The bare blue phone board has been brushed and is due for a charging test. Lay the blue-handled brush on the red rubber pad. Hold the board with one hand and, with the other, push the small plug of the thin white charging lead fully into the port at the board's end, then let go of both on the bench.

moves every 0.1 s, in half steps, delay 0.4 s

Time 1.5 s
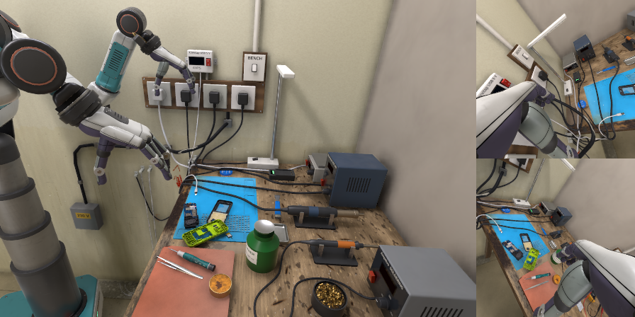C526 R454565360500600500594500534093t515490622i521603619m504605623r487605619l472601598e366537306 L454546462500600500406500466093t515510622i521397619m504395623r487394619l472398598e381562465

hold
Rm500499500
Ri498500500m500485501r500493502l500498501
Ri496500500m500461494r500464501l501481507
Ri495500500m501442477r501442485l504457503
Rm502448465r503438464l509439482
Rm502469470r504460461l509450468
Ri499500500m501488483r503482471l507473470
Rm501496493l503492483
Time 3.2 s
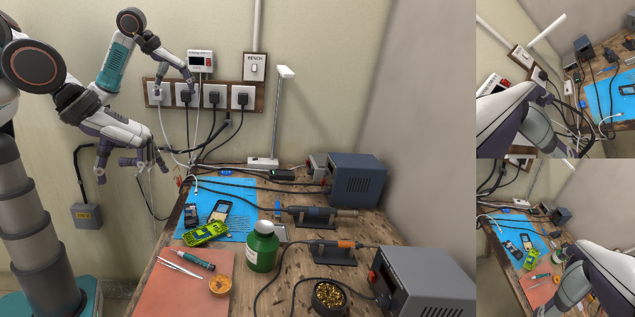C526 R454565360500600500594500534065t515490622i516603619m506536587r491531579l481532571e366537306 L454546462500600500406500466093t515510622i520397619m504403624r487399621l472400599e381561465

Lm501504493l503508483
hold
Re501512504 Lr500501498l501501497
Re501530513 Lr500500498
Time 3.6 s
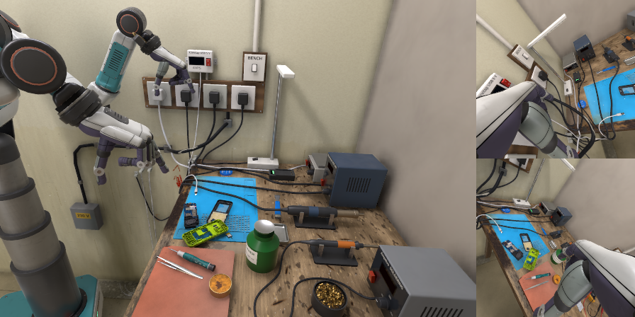C526 R454565360500600500594500534065t515490622i516603619m506536587r491531578l481532571e366537306 L454546462500600500406500466066t515510622i516397619m506461591r491466588l480464582e381562465

Re503542520
Re506546523
R497498500e506548525
R501498501t500503500i500498501e508536523 Lt500497500i500502501
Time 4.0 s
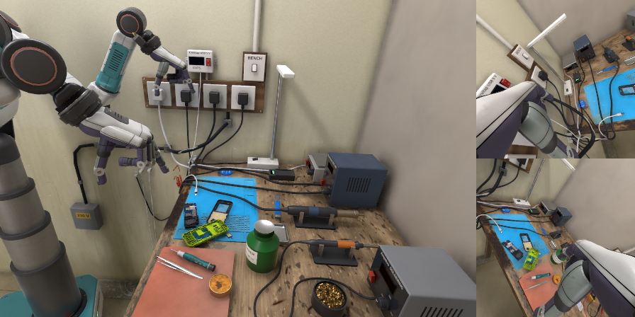C526 R454565360500600500594500534065t515490622i516603619m506536587r491531578l481532571e366538306 L454546462500600500406500466065t515510622i516397619m506464587r491469580l481468571e381562465

R511500508500502500500t500506500i500495502e517512511 L500500497500502500500t500494500i500505502e501500507
R521500516500504500500t500509500i499492502 L501504493t500491500i500508502e501502513
R534500525500506500500t500511500i499490503 L504508490499504499500t500489500i499510503e500502514
R547500533500510500500t500510498i499490499 L506510489497506500500t500490497i499510499e499504513
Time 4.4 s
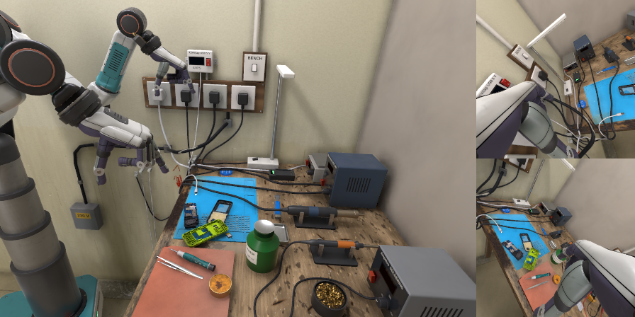C526 R454565360500600500594500534065t515490622i516603619m506536587r491531578l481532571e367548311 L454546462500600500406500466065t515510622i516397619m507464587r491469579l481468571e381562465

R558502541500512500500t500512491i500491496 L506512486497506500500t500488490i500509495e499504510
R568502548500514500500t500511487i500491490e576482523 L509512483497506500500t500490487i500509490e499504513
R575502550500514497500t500509487i501491486e581518552 L510516482497508500500t500492488i501509486e499504518
R576502554501514499500t501508491i501491488e581536569 L510518479496510499500t501492492i501510488e500504523
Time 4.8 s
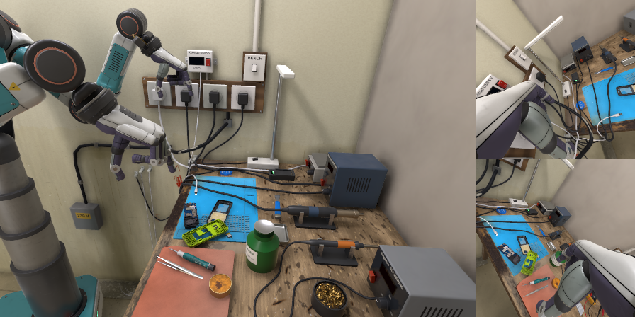C526 R460565364500600500595500531049t515501622i515594621m506536587r491531578l481532571e373547312 L455547460500600499405500468049t515499622i515406621m507464587r491469579l481468571e381562467

R578502558501514499500t502509494i502490493e578534578 L511520475496510499500t501491495i501510493e499502524
R578502558500514497500t502508496i502490497 L513520473496510499500t502490496i502510497e501500524
R578502558500516497500t500504499i500497498m500500499r500500499l501500499 L513520473496512499500t501489497i501510499e501500524
R576502557501516499500i500499500m500501500l501500500 L510520476496510499500t501494499i501505500e503500523
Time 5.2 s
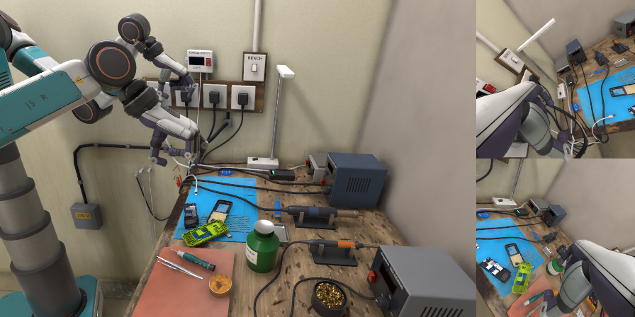C526 R475566374500600500598500521030t515514609i515581610m506536587r491531578l481532571e389544318 L457551456500600497404500473030t515487609i515419610m507464587r491469579l481468571e381563470

R576502557500514500500t500502499i500498500 L511518477496510499500i500505500e503496523
R576502557500514500500t500506498i501493498m500500499r500499499l501500499 L510516479497510500500t500499500e504494521
R576502557500514497500t500500499i500499500m500500501r500499500l500500501 L509514480497508500500t500499500i500502500e503496517
R575504555500514497500t500501500i500500501r500499500 L507514482496508499500t500497500e500500511
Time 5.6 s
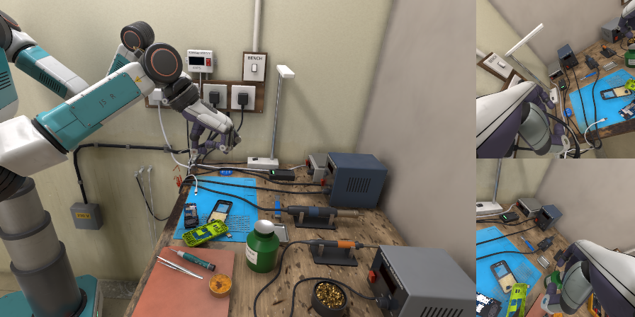C526 R493566387500600500600500509017t517522605i517573605m506536586r491531578l482532570e406550336 L460555450501600495402500482012t517475604i517431605m507464587r491469579l481468571e381563475

R569502552501514499500i500502501m500500501r500501500 L507512482496506499500t500498499i501504499m500500499r500500499l501500499e501498510
R562502548501512499500r500501500l501501500 L506512486497506500500t500501500i500501500l501500500e503496511
R554502542500510497500 L506510489497506500500t500499500i500499500e503496511
R545502534499508499500 L504506490i499498500e503496511
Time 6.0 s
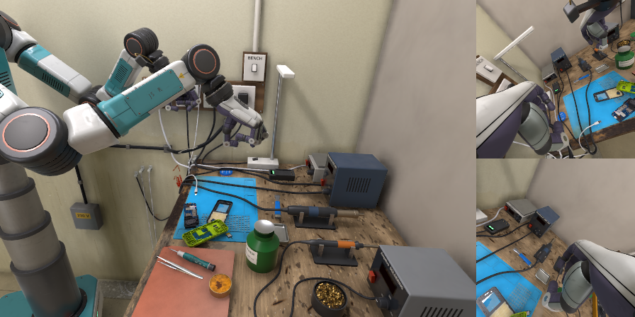C526 R510567399499600500600501498013t517525604i517570604m507536586r491531578l482532570e419548355 L462559446501600492401500488009t517473604i518434605m507464587r491469579l481468571e381562480

R537502528500508500500 L503506492500504500500t500499500i500499500m500500501e503494511
R528502523501506499500 L503504492500504500500e503494511
R518502516 L503502494499502499500e504494513
R511502508499502499500 L500502497e503496511
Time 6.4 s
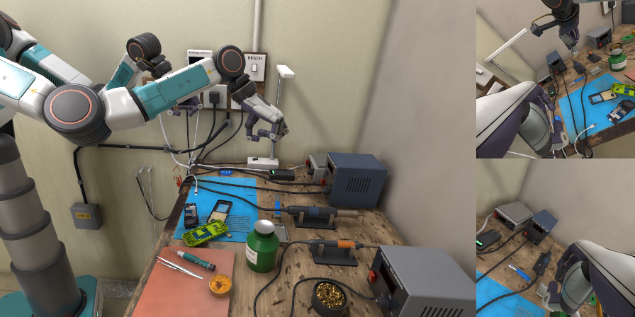C526 R523567409500600500599500490013t517525604i518571605m507537587r491532578l482532570e427541372 L464562442501600490400500493007t517471604i518434605m507464586r491469578l482468570e382561482

Le500498506
L499498499
hold
hold
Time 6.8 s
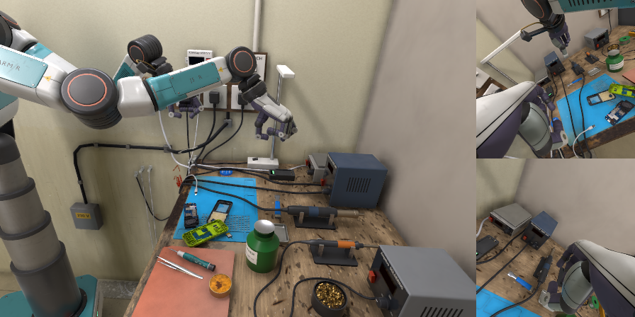C526 R529568413500600500599500486013t517525604i518571605m507537587r491532579l482533570e430536382 L465563441501599490400500495006t517470604i518434605m507464587r491469578l482468570e383560485

hold
L501496493500502500500e508490508
L506492477499504499500e518474521
L509492469500504497500e525456534
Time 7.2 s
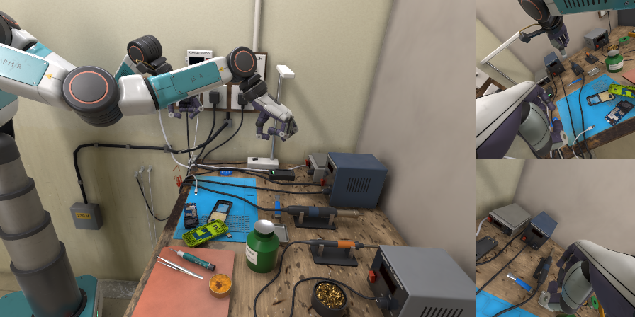C526 R529568413500600499599500486013t517525604i518571605m507537587r491532579l482533570e431535383 L464563441501599490400500495006t517470604i518434605m507464587r491469578l482468570e383560485

L510496470e530444541
L499500501499500501500
hold
hold
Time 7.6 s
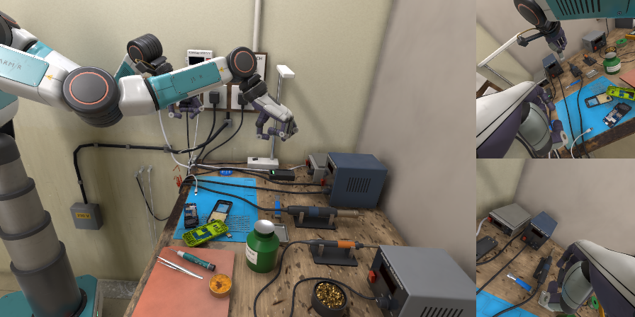C526 R529568413500600500599500486013t517525604i518571605m507537587r491532579l482533570e431535383 L465562437501599489400501497006t517470604i518434605m507464587r491469578l482468570e385557487

L499500499
hold
hold
L499498499e492516475
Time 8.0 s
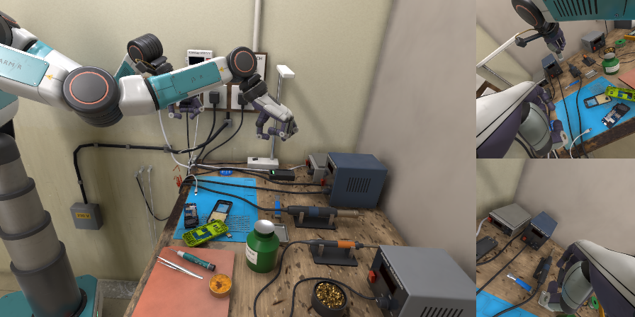C526 R529568413500600499599500486013t517525604i518571605m507537587r491532579l482533570e431535383 L465562437501599489400500497006t517471604i518434605m507464587r491469578l482468570e385556488

Le485528450
Le482530442
Le482524439
Le486516455
hold
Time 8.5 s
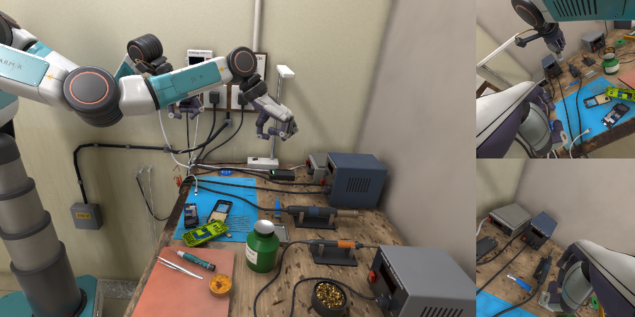C526 R529568413500600499599500486013t517525604i518571605m507537587r491532579l482533570e431535383 L465562437501599489400500497006t517471604i518434605m507464587r491469578l482468570e385557485

hold
hold
R499502501 L500500500
R500512500e499518507 L500512500e497516492
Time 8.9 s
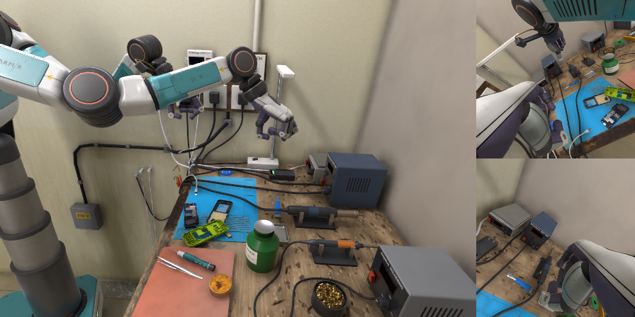C526 R529568413500600499599500486013t517525604i518571605m507537587r491532579l482533570e431535383 L465562437501599489400500497006t517471604i518434605m507464587r491469578l482468570e381562474

R500528500e499540513 L500528500e496534487
R500544500e499556513 L500544500e496546490
R500550500e497558511 L500550500e494552492
R497548500e499556507 L497546500e496550490
